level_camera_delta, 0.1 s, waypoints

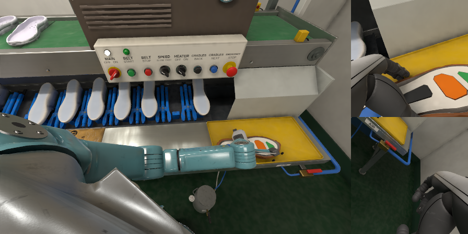R 611 478 -109, 15 99 -4, 30 -1 95, 30, tips 16 16 107, 16 78 107, 6 43 74. L 298 563 310, 50 86 5, 10 0 -99, 96, tips 15 11 123, 21 -106 124, 4 -106 125. Base. Head 36 50. Camera 588, 0 77 64, 100 0 0

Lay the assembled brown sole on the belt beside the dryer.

R500501500500500500501t500501500i500499500m500500500 L500500500500500501500t500498501i500503501m500502500 B500500500 E499500
